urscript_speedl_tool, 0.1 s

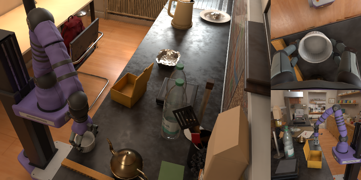R -203 899 667, 1 100 0, 53 0 85, 76, tips 18 -48 147, 18 44 147, -18 44 147, -18 -47 147. Camera 933, 2 66 75, 100 -3 0

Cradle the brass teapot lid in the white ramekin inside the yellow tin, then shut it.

speedl(in_tool([0.000, 0.000, 0.000, 0.00, 0.00, 0.00]), a=5)
rq_move(135)
set_thumb([0.000, 0.000, 0.000])
set_index([0.000, 0.000, 0.000])
set_middle([0.000, 0.000, 0.000])
set_ring([0.000, 0.000, 0.000])
